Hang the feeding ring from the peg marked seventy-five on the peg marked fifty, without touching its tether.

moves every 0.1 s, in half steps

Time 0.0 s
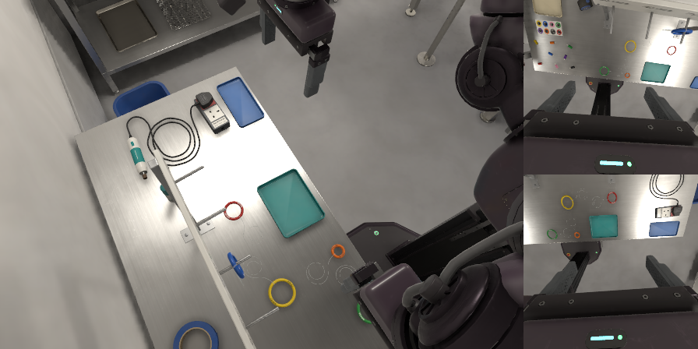C566 R511608345500600500449500586110e578542380 L534610250500600500448500586110e605544222

R504498498 L504500500
R504502489499500503500e497500499
R500510473495500504500e494504505 L504498498
R496518455493500508500e483514515
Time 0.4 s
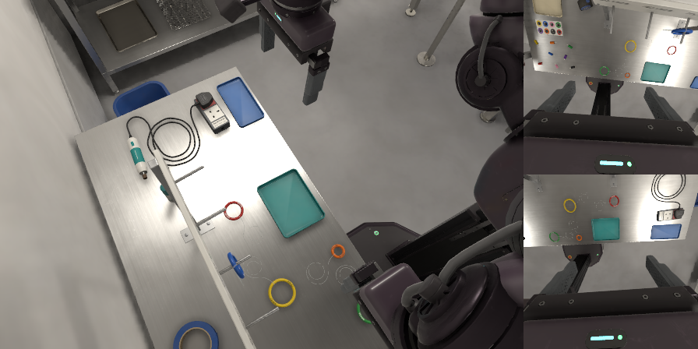C566 R510610341498600498449501586110e578542381 L534610250500600500448500586110e605544222

R494526443492502511500
R492532428488502512500 L504500500
R490536416486502513500
R488540408486502516500
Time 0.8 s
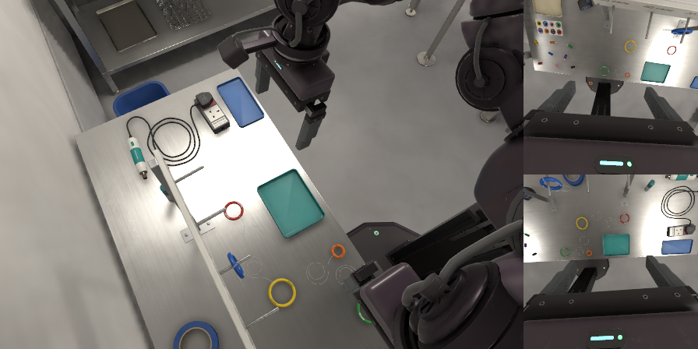C566 R507618324489599490450503586110e571548386 L534610250500600500448500586110e605544222

R488542401485502519500
R488542399484502517500
R489540401484500517500
R488540403484500517500
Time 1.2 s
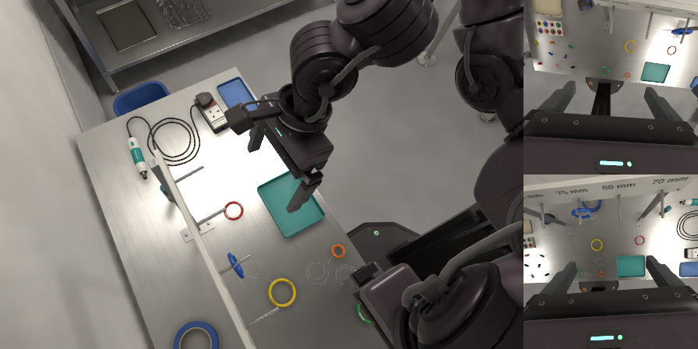C566 R504627302476595479450507586110e560551383 L534610250500600500448500586110e605544222

R489538410484502517500
R490534420486502516500e452504461
R494528432488500512500e448514467
R495522444491500509500e455516471
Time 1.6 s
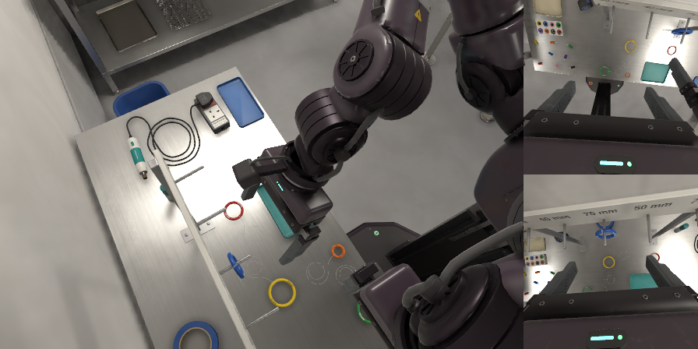C566 R501635286467590471450510586110e549552376 L534610250500600500448500586110e605544222

R496516460493500508500e465514475
R499510476e477510485
R504502489497500504500
hold
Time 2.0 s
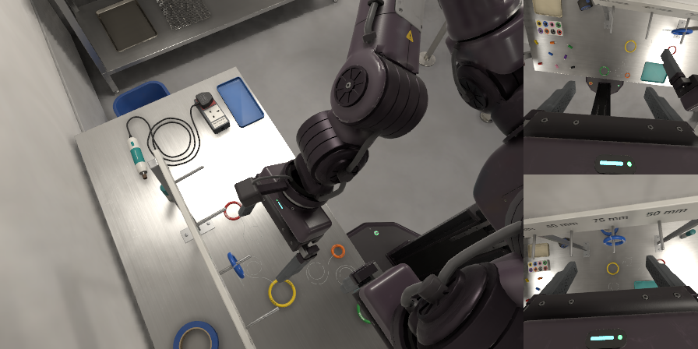C566 R501637281464588469451511586110e545554372 L534611250500600500448500586110e605544222

hold
hold
hold
hold
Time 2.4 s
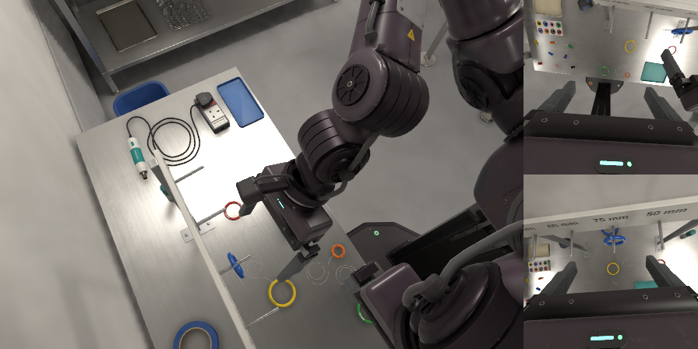C566 R501637281464588468450511586110e545554373 L534610250500600500448500586110e605544222

hold
R504496500
hold
hold
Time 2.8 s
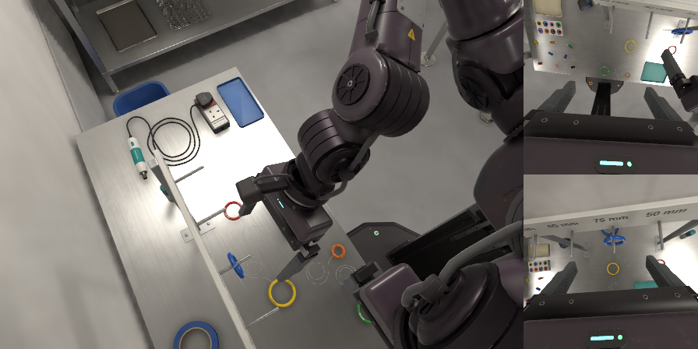C566 R501636281464588468450511586110e545554373 L534610250500600500448500586110e605544222

hold
R495512494500500500466
R485524487e472514480
R477536485e460524477
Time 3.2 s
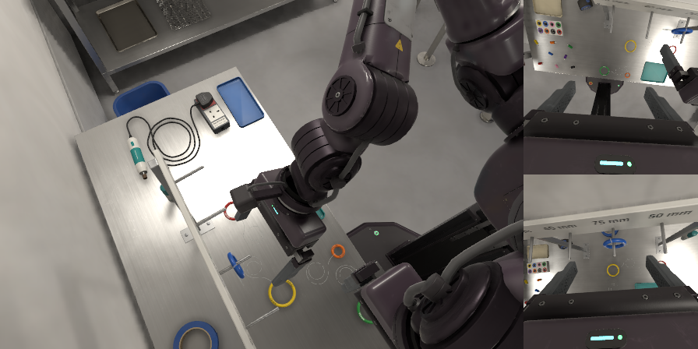C566 R498640280464588468450511586110e542555371 L535610250500600500448500586110e605544222

R472542483e462522472
R472540483500500500500e464524473
R477536485e466528476
R480532487e473522477
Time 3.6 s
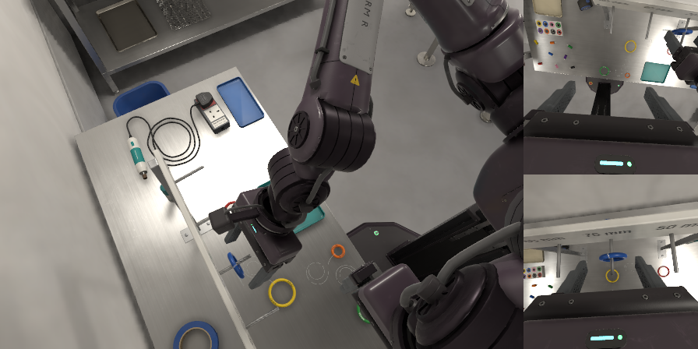C566 R491649276464588469451511586076e535561366 L534611250500600500448500586110e605544222

R486526489e481514478
R489520492e482514482
R494514492e485516487
R497508495e489512492
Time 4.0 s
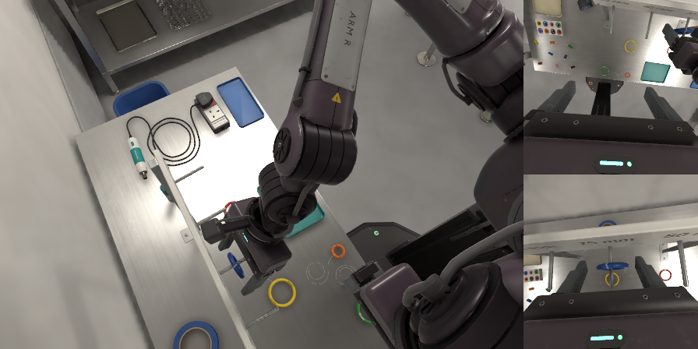C566 R489654274464588469451510586076e531564363 L534611250500600500448500586110e605544222

Re495506494
hold
R504498500500500500460
R504498500500500500460
R504498500500500500460
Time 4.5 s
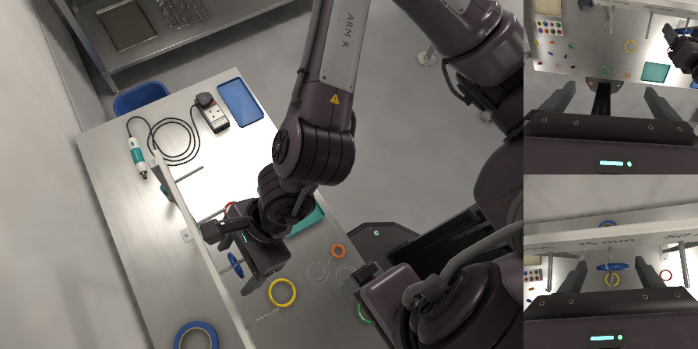C566 R489654274464588469450511586076e531564363 L534610250500600500448500586110e605544222

hold
hold
R502498499501500502460
R504498498501500502460
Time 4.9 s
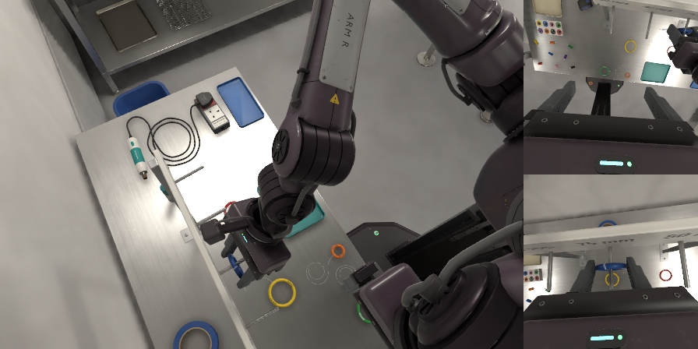C566 R488654274464588469450510586049e531564363 L534610250500600500448500586110e605544222

R504498500500500500490
R504498500500500500490
R504498500500500500490
R504498498
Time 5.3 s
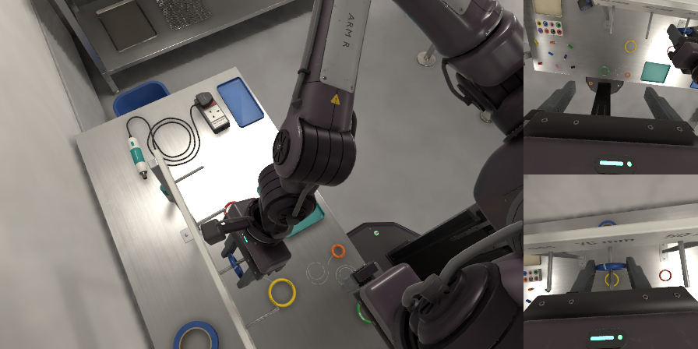C566 R489654274464588469450510586049e531564363 L534610250500600500448500586110e605544222

hold
hold
hold
hold
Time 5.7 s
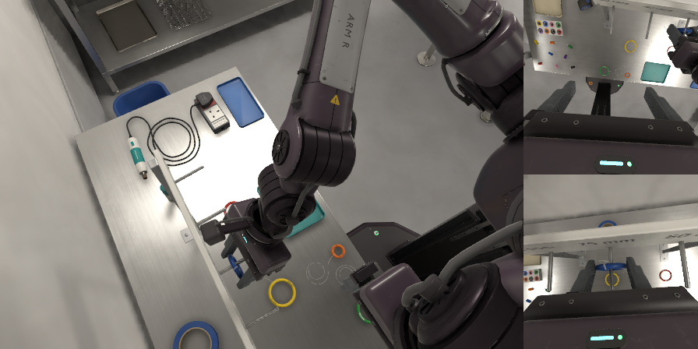C566 R489654274464588469450510586049e531564363 L534610250500600500448500586110e605544222

R504494500
R505488502500502500500
R511484504
R520482508
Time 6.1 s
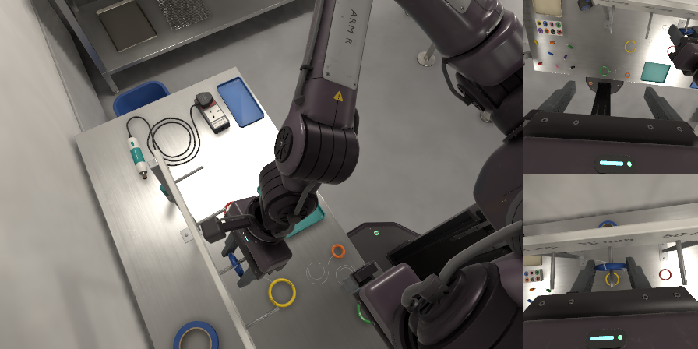C566 R489652275464588469451510587049e532563364 L534610250500600500448500586110e605544222

R532484516
R538488519
R539492525
R536492529
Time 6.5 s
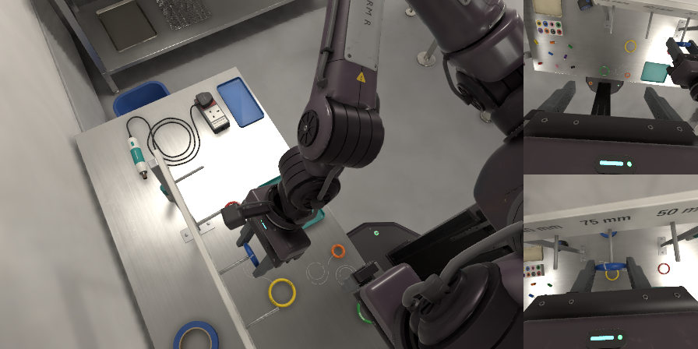C566 R496650279464588469451510587049e535564370 L534610250500600500448500586110e605544222

R521494534
R506496539
R490498547
R479498553
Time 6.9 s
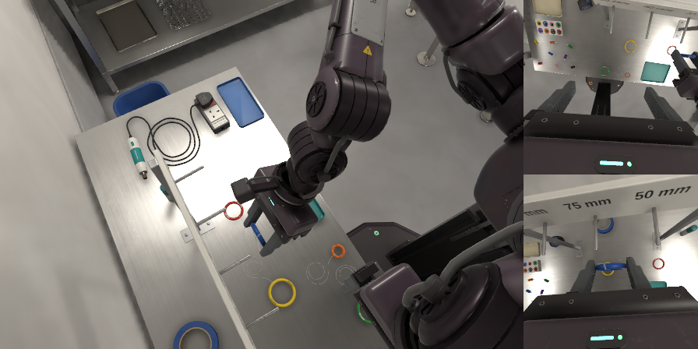C566 R498649288464588469451511587049e538568380 L534610250500600500448500586110e605544222

R473498553
R473500549
R472500538
R470500526
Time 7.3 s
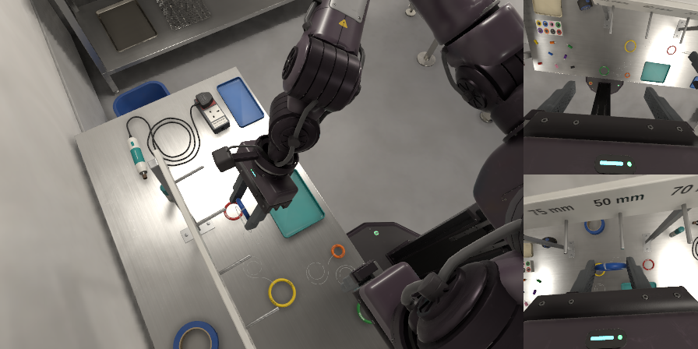C566 R491649298464588469451511586049e541577389 L534610250500600500448500586110e605544222

R479500512
R489500505
hold
hold
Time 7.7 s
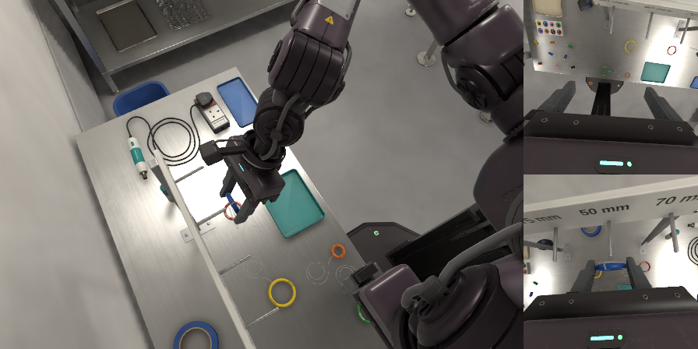C566 R487650300464588469451510587049e542578389 L534611250500600500448500586110e605544222

hold
hold
hold
R504496498
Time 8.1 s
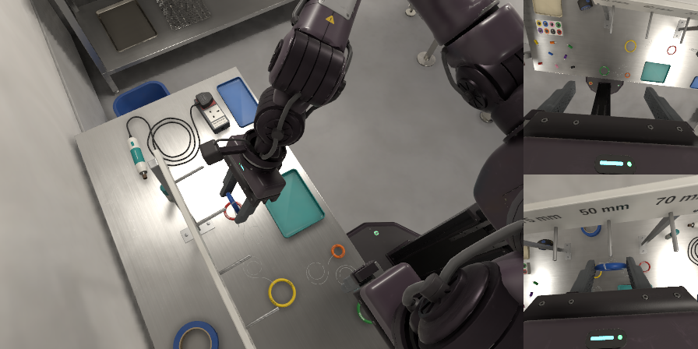C566 R487650300464588469451510587049e542578389 L534610250500600500448500586110e605544222

hold
R504498500
hold
R504498500
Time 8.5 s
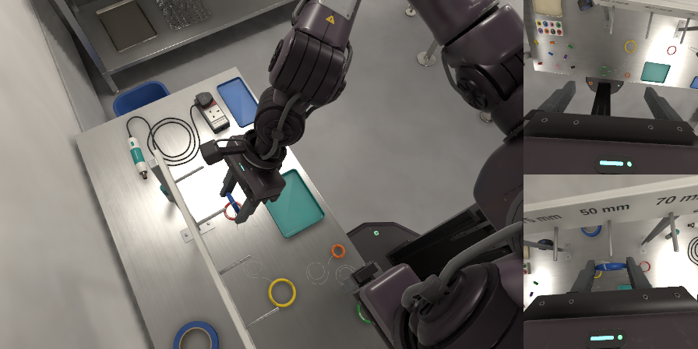C566 R487650300464588469451510587049e542578389 L534610250500600500448500586110e605544222

hold
R501498497
R488500488
R473504482
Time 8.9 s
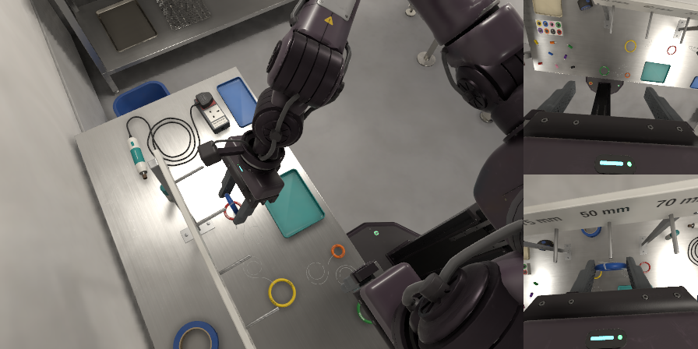C566 R486650299464588469451510587049e541576388 L534610250500600500448500586110e605544222

R464506477
R464506477499498503500
R475508481
R486508489
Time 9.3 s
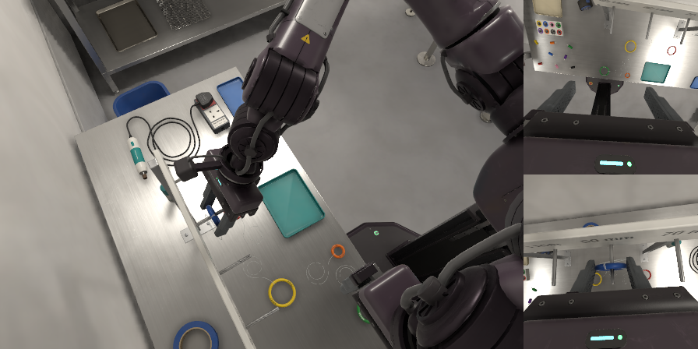C566 R478652295464588469450510586049e537572381 L534611250500600500448500586110e605544222

R496510495
R500510500
hold
hold
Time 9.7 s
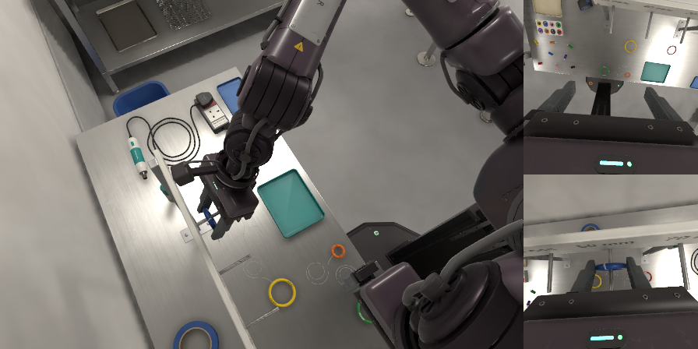C566 R477654294463588468450510586049e536572380 L534610250500600500448500586110e606544222

hold
R504498498500500500525
hold
hold
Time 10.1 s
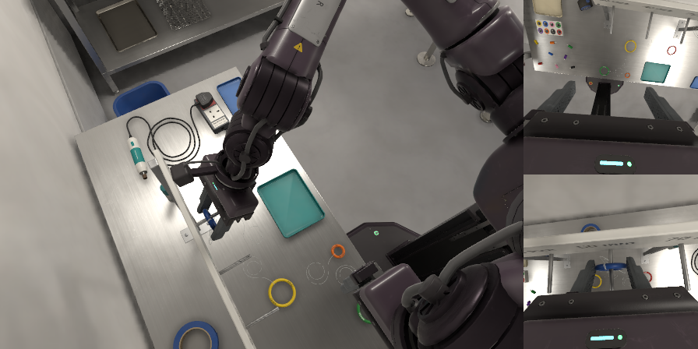C566 R476654294464588468450510586054e536572380 L534610250500600500448500586110e606544222

hold
hold
hold
R505496502
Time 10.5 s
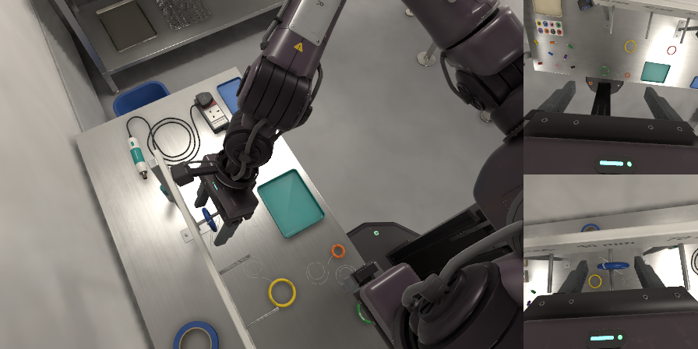C566 R477654294464588468450510586074e536572380 L534610250500600500448500586110e606544222

R513486505
R522474509
R528462513500502500500
R534456519502502499514
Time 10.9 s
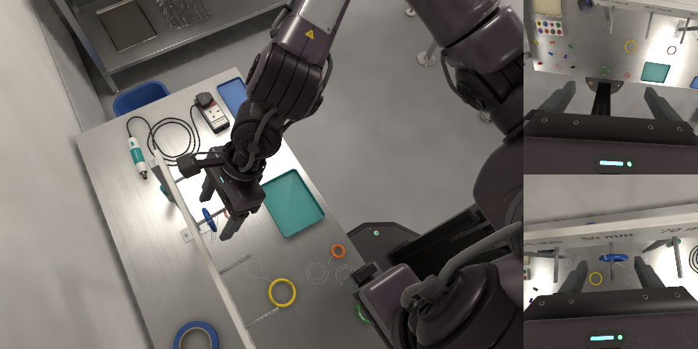C566 R480649296463588469451510586074e539573383 L534611250500600500448500586110e606544222

R534450528e520516532
R528450535499500498529e522526536
R523456538e520526532
R518464536500500500531
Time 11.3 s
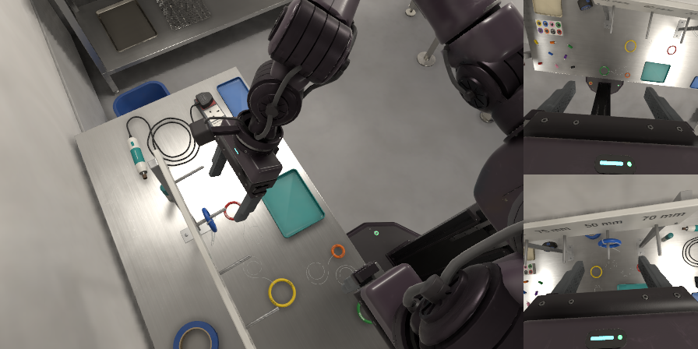C566 R486639303464588468451511587093e544578392 L534610250500600500448500586110e605544222

R514472529
R511480519502500499500
R507488510
hold
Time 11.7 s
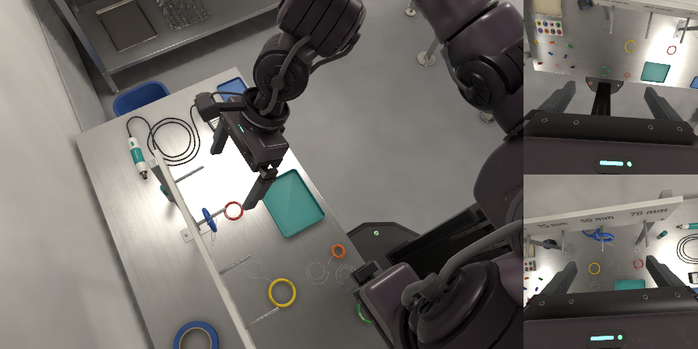C566 R487634308464588469451511587110e546582395 L534610250500600500448500586110e605544222

hold
hold
hold
R504498500
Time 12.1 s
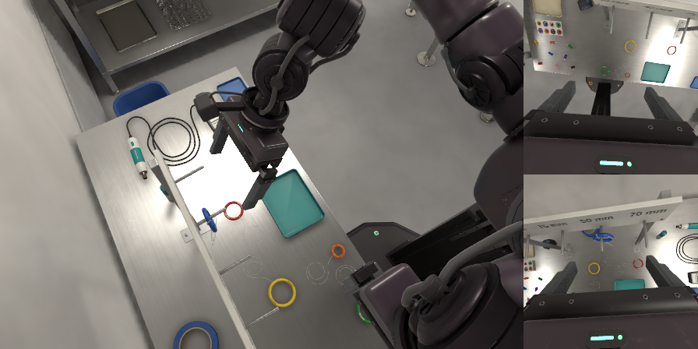C566 R487634308464588469451511587110e546582395 L534610250500600500448500586110e605544222

hold
hold
hold
hold
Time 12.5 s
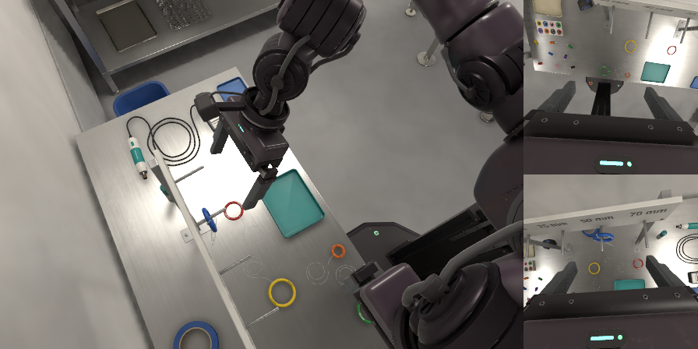C566 R487634308464588469451511587110e546582395 L534610250500600500448500586110e605544222

hold
hold
